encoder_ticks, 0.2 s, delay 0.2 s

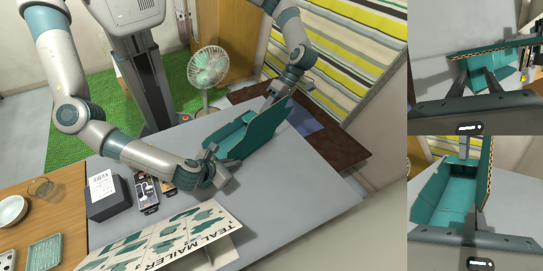R joints 55 17 -71 54 111 -56 -79, 695 26 42, -3 78 -62, 100 1 -3, 2. L joints 57 47 -73 85 96 -64 28, 627 226 83, 0 -51 -86, 1 -86 51, 50. Torso joints 784. Base. Camera 917 -241 661, -51 31 -80, 58 81 -6
2669,2242,1244,2657,3308,1414,1155,2,2695,2580,1222,3014,3138,1323,2369,50,784,0,0,2048

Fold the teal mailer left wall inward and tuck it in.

2676,2241,1230,2663,3292,1419,1176,0,2777,2516,1107,3061,2937,1239,2584,47,783,0,0,2048
